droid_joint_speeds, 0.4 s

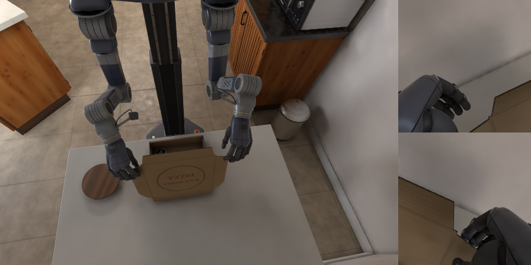R joints 6 15 -4 109 17 -77 6, 524 -147 1089, 16 31 -94, 99 0 17, 15, tips 15 33 124, 21 65 125, 4 61 126, -12 61 122, -28 62 110. L joints 5 24 3 112 20 -90 3, 522 173 1145, 16 -31 -94, -98 1 -17, 34, tips 15 -23 124, 21 -71 125, 4 -72 125, -13 -71 122, -28 -73 109. Torso joints 748. Base. Camera 817 10 1829, -49 11 -87, 15 99 3

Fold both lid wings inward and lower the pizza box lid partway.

[-0.01, 0.00, -0.01, 0.00, 0.00, -0.01, 0.01, 0.89, 0.000, 0.013, 0.000, 0.000, 0.000, 0.000, 0.000, 0.004, 0.000, 0.000, -0.001, -0.002, -0.001, -0.018, 0.000, -0.07, -0.19, -0.04, -0.14, -0.07, 0.32, -0.01, 0.76, 0.000, -0.012, 0.000, 0.001, 0.014, 0.000, 0.000, 0.014, 0.000, 0.000, 0.020, 0.000, 0.000, 0.016, 0.000, 0.000, 0.000, 0.000, 0.000]
